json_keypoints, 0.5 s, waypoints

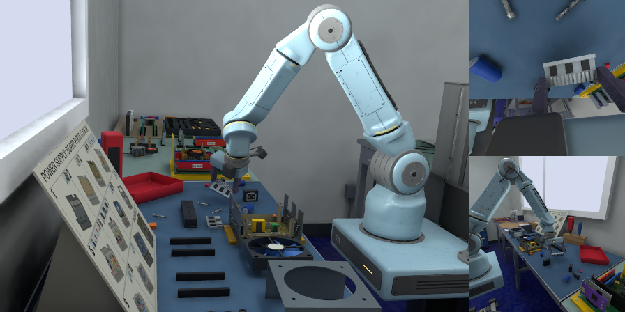R 461 -156 48, -4 -35 -94, 70 -68 23, 68. Base. Camera 693 1067 411, -18 -96 -21, -98 17 6
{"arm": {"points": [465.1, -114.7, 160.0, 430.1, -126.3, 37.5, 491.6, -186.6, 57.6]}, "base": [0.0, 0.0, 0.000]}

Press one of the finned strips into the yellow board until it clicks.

{"arm": {"points": [492.8, -84.1, 144.4, 431.9, -129.3, 43.4, 495.4, -174.4, 56.2]}, "base": [0.0, 0.1, 0.000]}
